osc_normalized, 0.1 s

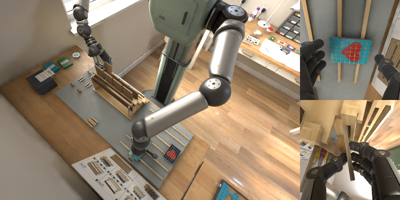R 398 -234 1036, 16 77 -62, -96 -4 -29, 1, tips 0 -12 144, 23 6 146, 0 7 146, -23 7 145. L 630 221 919, -1 0 -100, 100 -3 -1, 95, tips 0 57 145, 23 -56 146, 0 -56 147, -23 -55 147. Base. Camera 776 296 1742, -45 -23 -86, -60 79 11

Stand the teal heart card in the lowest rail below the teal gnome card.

[0.006, 0.003, 0.006, 0.000, 0.000, 0.000, 1.00, 0.000, 0.000, 0.000, 0.000, 0.000, 0.000, 0.000, 0.000, 0.000, 0.000, 0.000, 0.000, -0.004, 0.004, -0.001, 0.000, 0.000, 0.000, -0.52, 0.000, 0.000, 0.000, 0.000, 0.000, 0.000, 0.000, 0.000, 0.000, 0.000, 0.000, 0.000, 0.000, 0.000, 0.000]
